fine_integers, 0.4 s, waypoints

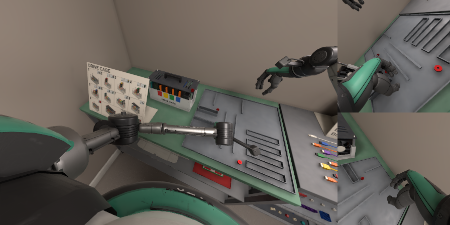R 610 -275 235, 0 -1 -100, 96 27 -1, 28, tips 15 25 124, 24 68 125, 7 68 125, -10 40 66, -21 39 60. L 401 -143 54, 0 1 -100, -94 35 1, 25, tips 15 -27 124, 24 -67 126, 6 -67 126, -10 -40 66, -22 -39 60. Base. Head 17 49. Camera 86 22 571, 61 19 -77, 28 -96 -1
60978,-27477,23537,19003,24984,-154,2767,1492,2549,12402,2385,6804,12528,665,6828,12550,-984,3998,6591,-2145,3884,5975,40057,-14298,5435,-17820,25816,177,2514,1489,-2667,12437,2371,-6702,12571,586,-6660,12556,-1021,-4017,6622,-2167,-3912,5979,0,0,0,2884,8493

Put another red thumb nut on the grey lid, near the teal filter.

60893,-27459,23648,19061,24952,-114,2696,1507,2501,12403,2379,6737,12525,662,6808,12554,-990,4004,6565,-2104,3932,5943,40025,-14273,5467,-17656,25937,156,2493,1487,-2681,12484,2349,-6695,12490,586,-6595,12511,-1026,-4009,6648,-2134,-3935,5956,251,1452,-1671,2874,8468
